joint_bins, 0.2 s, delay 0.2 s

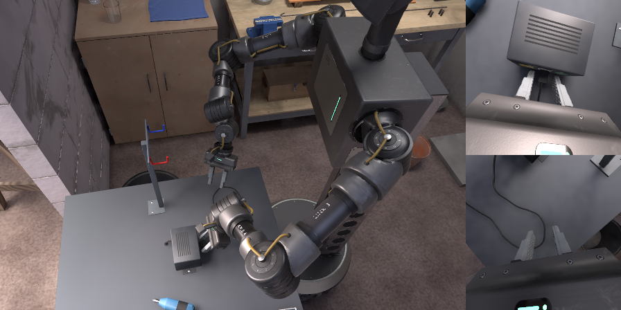R joints 64 16 -96 100 -48 -32 -88, 461 32 899, 21 44 -87, 91 -42 0, 36. L joints 69 39 -105 108 -56 -51 -24, 513 258 881, 47 6 -88, 12 -99 0, 36. Torso joints 863. Camera 494 712 1975, -8 -60 -80, -100 9 3

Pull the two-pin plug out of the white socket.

128 128 128 128 128 128 128 84 128 128 128 128 128 128 128 0 128
